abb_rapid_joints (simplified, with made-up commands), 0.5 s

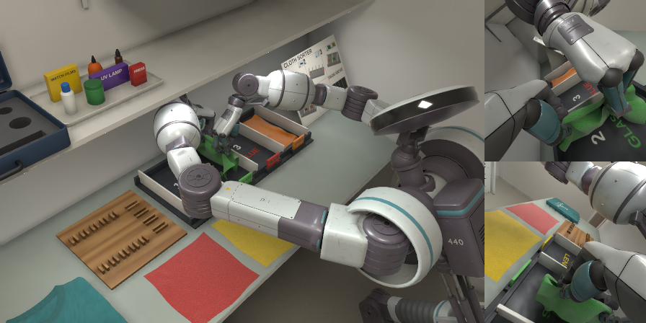R joints 114 28 -70 84 102 -73 -40, 789 42 120, 0 2 -100, -4 100 2, 0, tips 19 48 155, 31 60 154, 6 63 154. L joints 122 25 -82 60 116 -72 -57, 909 42 117, 0 -3 -100, -4 100 -3, 0, tips 21 -48 152, 29 -66 154, 6 -64 153. Torso joints 311. Base. Camera -143 965 1131, 53 -57 -63, -72 -69 2
T_ROB_R: MoveAbsJ [114.0,27.5,-70.5,83.8,102.4,-73.1,-39.6], v10, fine, tool0;
T_ROB_R: g_MoveTo 0.0;
T_ROB_R: Set_thumb [18.9,47.7,154.6];
T_ROB_R: Set_index [31.4,60.1,154.0];
T_ROB_R: Set_middle [6.5,63.0,154.0];
T_ROB_L: MoveAbsJ [122.2,25.0,-81.9,59.5,116.3,-72.5,-57.4], v10, fine, tool0;
T_ROB_L: g_MoveTo 0.0;
T_ROB_L: Set_thumb [21.4,-48.3,152.4];
T_ROB_L: Set_index [29.1,-66.1,154.2];
T_ROB_L: Set_middle [5.9,-64.4,152.6];
Set_torso [310.6];
Set_base [0.0,0.0,0.0];

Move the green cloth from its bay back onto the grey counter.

T_ROB_R: MoveAbsJ [110.3,31.1,-62.2,85.5,110.6,-69.2,-43.9], v150, fine, tool0;
T_ROB_R: Set_thumb [24.0,80.5,141.9];
T_ROB_R: Set_index [28.3,42.9,146.2];
T_ROB_R: Set_middle [6.8,55.6,150.1];
T_ROB_L: MoveAbsJ [120.5,27.9,-75.5,60.7,125.4,-70.3,-61.0], v150, fine, tool0;
T_ROB_L: Set_thumb [24.2,-71.5,143.2];
T_ROB_L: Set_index [28.8,-50.4,147.6];
T_ROB_L: Set_middle [6.6,-60.0,150.8];
Set_torso [308.9];
Set_base [-0.1,0.0,0.0];
